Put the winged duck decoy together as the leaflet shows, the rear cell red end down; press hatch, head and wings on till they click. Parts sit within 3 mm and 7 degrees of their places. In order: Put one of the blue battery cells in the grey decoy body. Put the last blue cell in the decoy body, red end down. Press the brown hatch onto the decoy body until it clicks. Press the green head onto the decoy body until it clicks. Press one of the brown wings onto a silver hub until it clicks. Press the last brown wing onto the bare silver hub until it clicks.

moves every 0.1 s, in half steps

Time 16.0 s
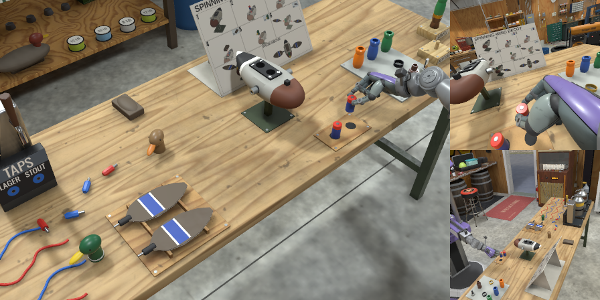C545 R589735540425565487483500599003t515530622i516565623m507532572r492528566l483530557e646705496

R421430518
R418434519
R417436518
R418436516
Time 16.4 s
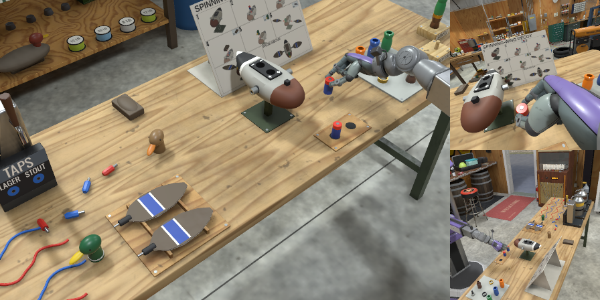C545 R572722544425565487483500599003t515530622i516565623m507532570r492528564l483531556e631694501

R419436514
R416438515
R415438514
R415442514
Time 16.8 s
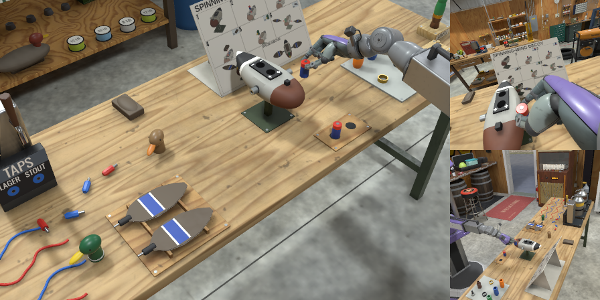C545 R554709547425565487483500599003t515530622i516565623m507532570r492528564l483531556e615683506

R413448512
R408454513500502500500
R412470511
R437504508
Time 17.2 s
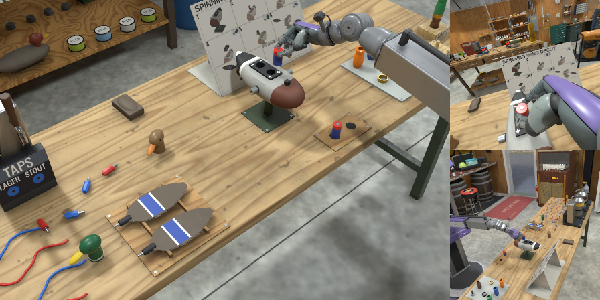C545 R534702550425565487484501599003t515530622i516565623m507532570r492528564l483531556e596675510

R470532503
R494528501
R504510498
hold
